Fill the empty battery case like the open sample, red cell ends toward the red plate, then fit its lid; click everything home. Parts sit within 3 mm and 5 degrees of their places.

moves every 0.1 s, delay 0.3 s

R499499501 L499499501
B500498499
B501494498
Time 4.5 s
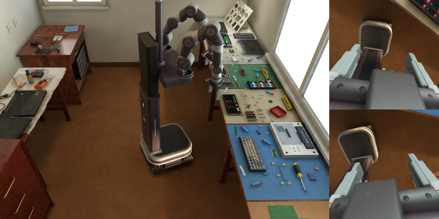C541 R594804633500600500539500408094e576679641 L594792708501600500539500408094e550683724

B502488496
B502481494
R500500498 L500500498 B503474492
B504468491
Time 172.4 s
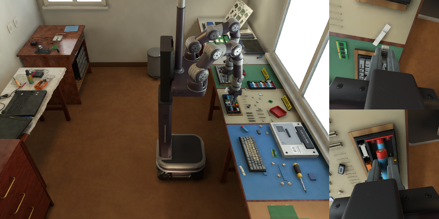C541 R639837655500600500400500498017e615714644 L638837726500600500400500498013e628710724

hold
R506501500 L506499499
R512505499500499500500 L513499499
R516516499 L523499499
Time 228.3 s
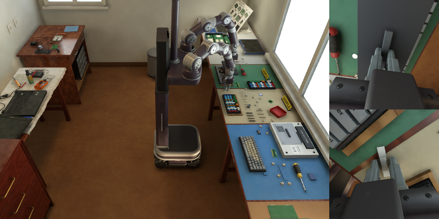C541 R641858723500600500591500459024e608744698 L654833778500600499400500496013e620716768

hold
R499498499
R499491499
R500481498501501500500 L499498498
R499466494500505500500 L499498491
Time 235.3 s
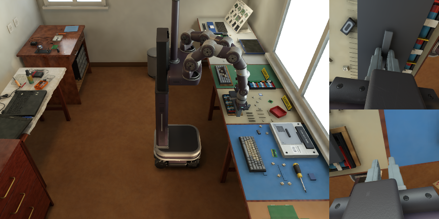C541 R641838618500600500504500400020e614717629 L654844673500600500400500496013e615735700

L479503501
L484508501500500501500
L489513501
L495513501
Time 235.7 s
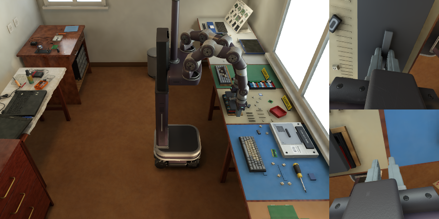C541 R641838618500600500504500400020e614717629 L646844673501600500400501496013e613731698

L498510501
L499508500
L499509501
L499511501
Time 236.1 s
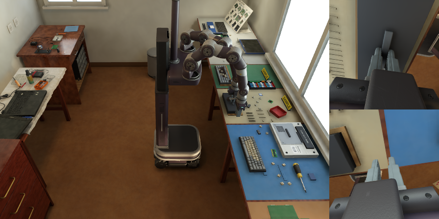C541 R641838618500600500504500400020e614717629 L642849673499600500400499496013e612734696

L499513502
R501500500 L500513501
L500512501
L500508501
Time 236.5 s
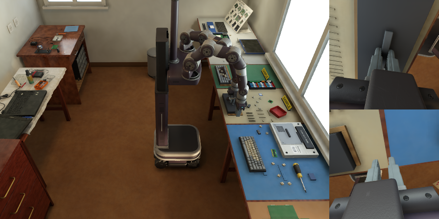C541 R640838618500600500504500400020e614717629 L642850673500600501400500496013e612736696

L500504502
L500502502
L500501501499500500511
L500500501
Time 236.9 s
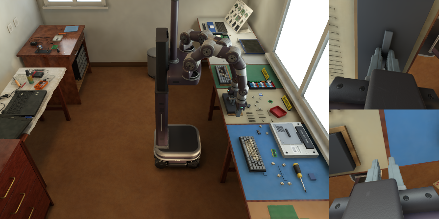C541 R641838618500600500504500400020e614717629 L642850673500600501400500496013e612736696

hold
hold
L498499501
hold
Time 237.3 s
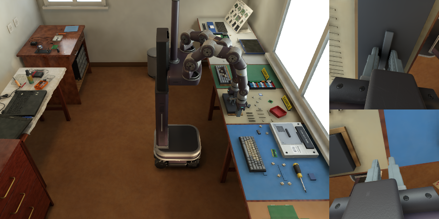C541 R641838618500600500504500400020e614717629 L643851673500600500400500496024e612735696

hold
hold
L499493501
L499485501500500500536
L499474501
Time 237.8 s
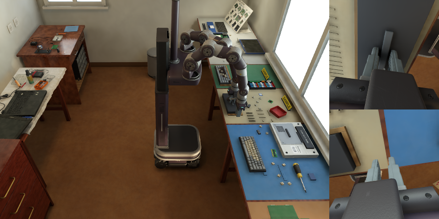C541 R641838618500600500504500400020e614717629 L642851673500600500400500496024e612735696

L500466501
L500462501
L499463501
L499470500
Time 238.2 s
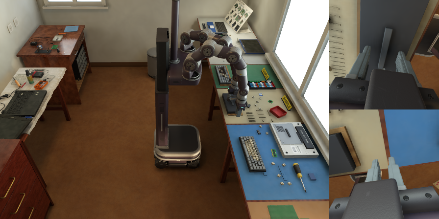C541 R641838618500600500504500400020e614717629 L642845673500600500400500496060e612730697

L499479500
L499490501
L499496501
hold
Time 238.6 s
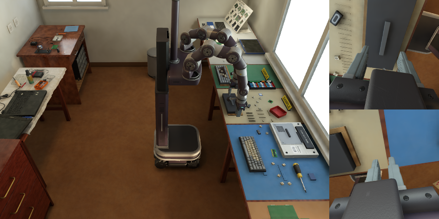C541 R641838618500600500504500400020e614717629 L642830673500600500400500496060e609717699

hold
hold
hold
hold
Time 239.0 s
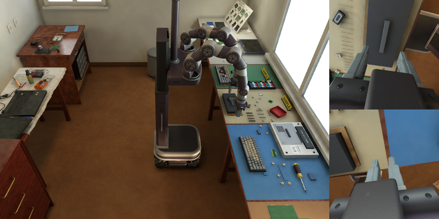C541 R641838618500600500504500400020e614717629 L642828673500600500400500496060e608716699

hold
hold
hold
hold
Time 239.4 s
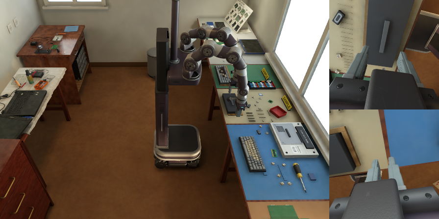C541 R641838618500600500504500400020e614717629 L642828673500600500400500496060e608716699

hold
hold
hold
hold
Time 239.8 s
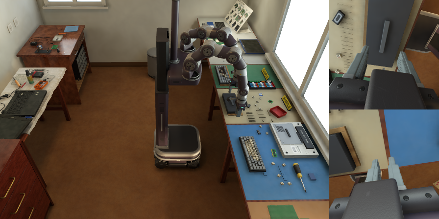C541 R641838618500600500504500400020e614717629 L642828673500600500400500496060e608716699

done
